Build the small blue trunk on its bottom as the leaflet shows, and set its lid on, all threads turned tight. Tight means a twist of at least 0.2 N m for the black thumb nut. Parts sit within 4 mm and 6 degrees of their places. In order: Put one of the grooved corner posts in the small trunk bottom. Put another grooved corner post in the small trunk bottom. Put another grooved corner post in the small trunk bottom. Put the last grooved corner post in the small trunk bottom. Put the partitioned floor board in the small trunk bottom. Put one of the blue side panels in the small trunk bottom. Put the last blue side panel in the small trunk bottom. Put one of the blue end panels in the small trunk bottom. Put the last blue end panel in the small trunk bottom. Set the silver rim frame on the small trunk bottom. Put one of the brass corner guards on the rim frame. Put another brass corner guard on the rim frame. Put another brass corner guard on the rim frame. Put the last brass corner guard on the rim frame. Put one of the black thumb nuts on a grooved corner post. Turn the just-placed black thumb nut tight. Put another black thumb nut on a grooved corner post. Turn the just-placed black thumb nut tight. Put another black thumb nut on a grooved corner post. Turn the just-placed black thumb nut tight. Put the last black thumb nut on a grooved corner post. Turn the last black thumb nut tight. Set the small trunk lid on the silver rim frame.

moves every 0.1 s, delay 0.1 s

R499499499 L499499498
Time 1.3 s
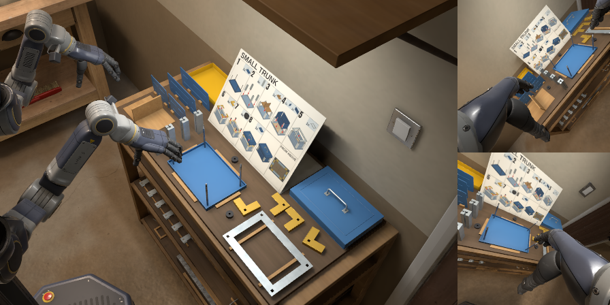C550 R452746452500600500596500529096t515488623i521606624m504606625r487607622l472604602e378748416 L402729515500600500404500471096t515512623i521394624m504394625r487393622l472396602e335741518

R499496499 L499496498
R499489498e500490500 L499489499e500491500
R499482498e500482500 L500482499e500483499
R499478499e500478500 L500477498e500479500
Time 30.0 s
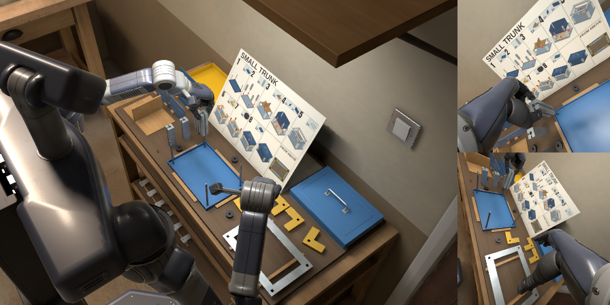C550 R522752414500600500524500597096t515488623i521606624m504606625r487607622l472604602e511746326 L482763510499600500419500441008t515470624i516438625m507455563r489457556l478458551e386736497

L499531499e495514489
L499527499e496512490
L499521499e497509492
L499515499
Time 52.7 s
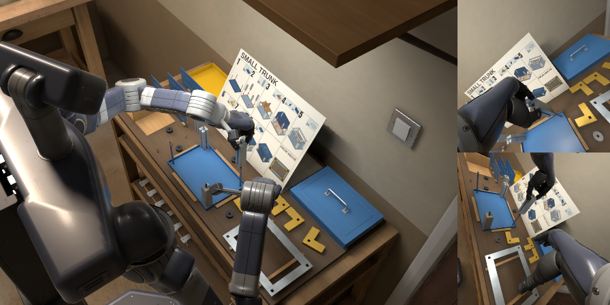C550 R522752414500600500524500597096t515488623i521606624m504606625r487607622l472604602e512746326 L512750467502600500418502443008t515468624i515436625m507455563r490457556l478458551e430727496

L499505500
hold
L498501499
hold
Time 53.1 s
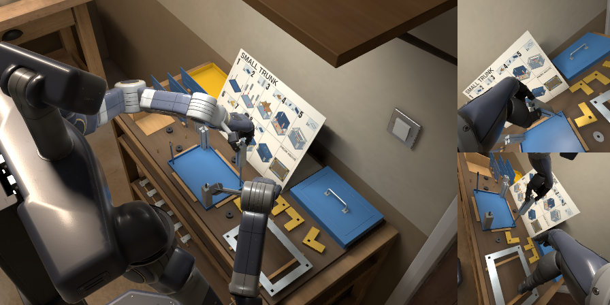C550 R522752414500600500524500597096t515488623i521606624m504606625r487607622l472604602e512746326 L512751468502600500418502443008t515468624i515436625m507455563r490457556l478458551e430728496

hold
L499499500
L499501500
L499503500
L499508499501500500500
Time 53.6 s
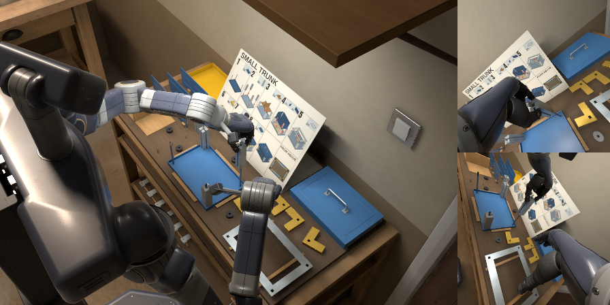C550 R522752414500600500524500597096t515488623i521606624m504606625r487607622l472604602e512746326 L512752467502600500418502443008t515468624i515436625m507455563r490457556l478458551e429729496

L499514499
L499520499
L499526499500500501500e493510497
L499529499e493510497
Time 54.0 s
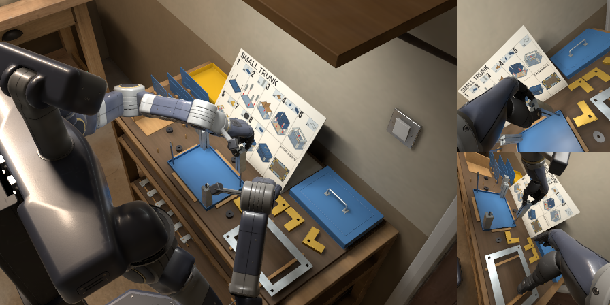C550 R522752414500600500524500597096t515488623i521606624m504606625r487607622l472604602e511746326 L512760467501600501418502443008t515468624i515436625m507455563r490457556l478458551e427733495

L499531500e492512495
L498528500e492512495
L498523499e494510495
L498518499e495508496
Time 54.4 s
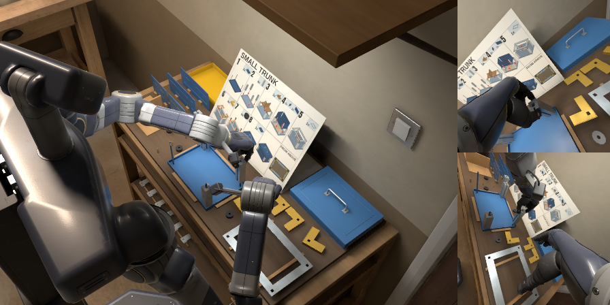C550 R522752414500600500524500597096t515488623i521606624m504606625r487607622l472604602e511746326 L512773467501600501418501443008t515468624i515436625m507455563r490457556l478458551e424738493

L498513499
L498508499500500499500
L499505499
hold
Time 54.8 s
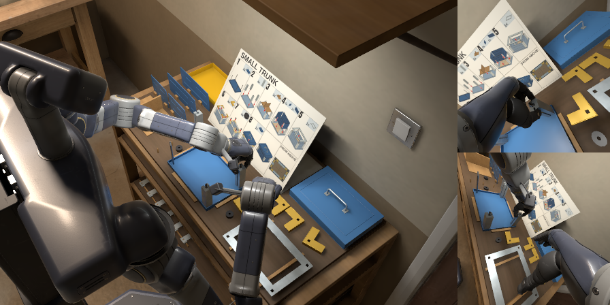C550 R522752414500600500524500597096t515488623i521606624m504606625r487607622l472604602e511746326 L512778467502600501418502443008t515468624i515436625m507455563r490457556l478458551e422740492

hold
hold
Lt502484495i502517495
Lt500499500i500501500
Lt500502500i500499500
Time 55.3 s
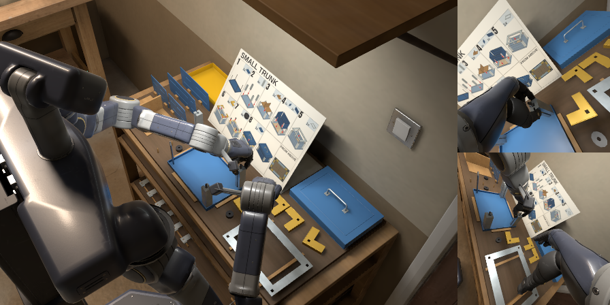C550 R522752414500600500524500597096t515488623i521606624m504606625r487607622l472604602e511746326 L512779467502600501418502443008t515468624i515436625m507455563r490457556l478458551e422740492

Lt500503500i500498500
Lt500503500i500497500
Lt500503500
Li500498500
